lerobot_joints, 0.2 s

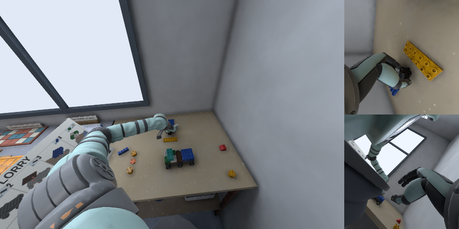R joints -33 33 -11 136 136 -58 -81, 198 -101 156, 29 82 -50, 17 47 87, 35, tips 13 16 104, 18 63 106, 4 64 105. L joints 21 64 -30 90 61 -55 -9, 495 451 18, 14 50 -85, -76 61 23, 15, tips 13 -20 104, 13 -59 105, 5 -37 59. Torso joints 283. Base. Head 40 35. Camera 103 57 623, 58 53 -63, 64 -77 -5
{"right_j1.pos": -32.8, "right_j2.pos": 32.8, "right_j3.pos": -11.2, "right_j4.pos": 135.8, "right_j5.pos": 136.2, "right_j6.pos": -58.1, "right_j7.pos": -80.7, "right_grip.pos": 43, "right_thumb_x.pos": 12.6, "right_thumb_y.pos": 15.7, "right_thumb_z.pos": 104.4, "right_index_x.pos": 17.7, "right_index_y.pos": 62.9, "right_index_z.pos": 105.6, "right_middle_x.pos": 3.7, "right_middle_y.pos": 63.6, "right_middle_z.pos": 105.1, "left_j1.pos": 21.1, "left_j2.pos": 63.6, "left_j3.pos": -29.9, "left_j4.pos": 90.2, "left_j5.pos": 61.4, "left_j6.pos": -54.9, "left_j7.pos": -9.0, "left_grip.pos": 19, "left_thumb_x.pos": 12.7, "left_thumb_y.pos": -19.9, "left_thumb_z.pos": 104.4, "left_index_x.pos": 12.9, "left_index_y.pos": -59.1, "left_index_z.pos": 105.0, "left_middle_x.pos": 5.3, "left_middle_y.pos": -36.7, "left_middle_z.pos": 58.8, "t1.pos": 282.9, "forward.pos": 0.0, "left.pos": 0.0, "turn_left.pos": 0.0, "pan.pos": 40.0, "tilt.pos": 35.0}

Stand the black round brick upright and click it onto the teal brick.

{"right_j1.pos": -32.8, "right_j2.pos": 32.8, "right_j3.pos": -11.2, "right_j4.pos": 135.8, "right_j5.pos": 136.2, "right_j6.pos": -58.1, "right_j7.pos": -80.7, "right_grip.pos": 43, "right_thumb_x.pos": 12.7, "right_thumb_y.pos": 15.4, "right_thumb_z.pos": 104.5, "right_index_x.pos": 17.6, "right_index_y.pos": 63.1, "right_index_z.pos": 105.6, "right_middle_x.pos": 3.7, "right_middle_y.pos": 63.6, "right_middle_z.pos": 105.0, "left_j1.pos": 21.1, "left_j2.pos": 63.7, "left_j3.pos": -29.9, "left_j4.pos": 90.3, "left_j5.pos": 61.4, "left_j6.pos": -54.9, "left_j7.pos": -8.9, "left_grip.pos": 1, "left_thumb_x.pos": 12.9, "left_thumb_y.pos": -28.1, "left_thumb_z.pos": 103.0, "left_index_x.pos": 13.7, "left_index_y.pos": -50.9, "left_index_z.pos": 103.4, "left_middle_x.pos": 5.3, "left_middle_y.pos": -36.7, "left_middle_z.pos": 56.1, "t1.pos": 282.9, "forward.pos": 0.0, "left.pos": 0.0, "turn_left.pos": 0.0, "pan.pos": 39.9, "tilt.pos": 35.0}
